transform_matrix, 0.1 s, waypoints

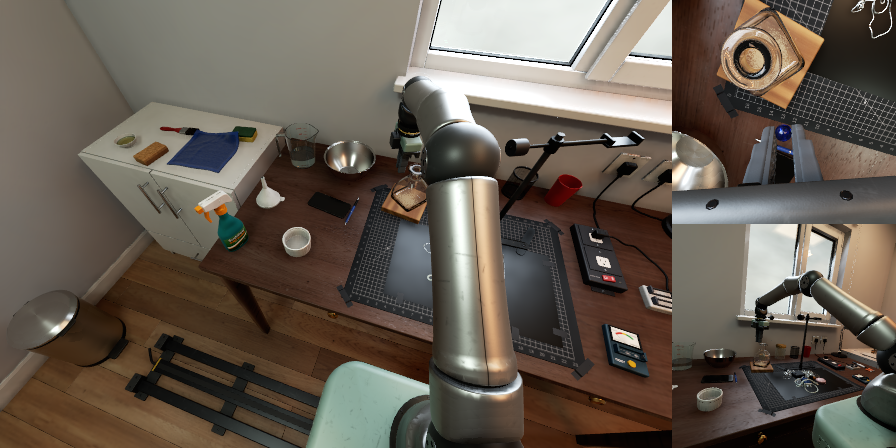R 685 184 204, 0 0 -100, -92 -39 0, 14. Camera 4 173 755, 59 19 -79, 31 -95 0
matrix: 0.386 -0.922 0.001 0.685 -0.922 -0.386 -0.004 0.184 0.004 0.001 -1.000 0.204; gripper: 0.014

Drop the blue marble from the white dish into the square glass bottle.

matrix: 0.394 -0.919 0.006 0.726 -0.919 -0.394 -0.007 0.139 0.009 -0.003 -1.000 0.199; gripper: 0.000
